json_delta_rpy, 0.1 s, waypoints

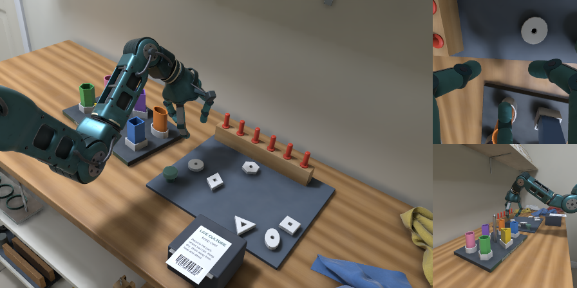R 611 26 114, 20 -11 -97, -83 50 -23, 63, tips 0 -40 152, 34 20 152, -34 20 152. Base. Camera -79 -485 711, 68 41 -61, 58 -81 10

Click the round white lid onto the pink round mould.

{"arm": {"position": {"x": -16.4, "y": -56.3, "z": -34.7}, "rotation": {"roll": -1.9, "pitch": -2.2, "yaw": -6.8}, "thumb": {"thumb_x": 0.0, "thumb_y": -0.1, "thumb_z": 0.0}, "index": {"index_x": -0.3, "index_y": 0.0, "index_z": -0.1}, "middle": {"middle_x": 0.6, "middle_y": -0.1, "middle_z": 0.2}}, "base": {"forward": 0.1, "left": 0.0, "turn_left": 0.0}}
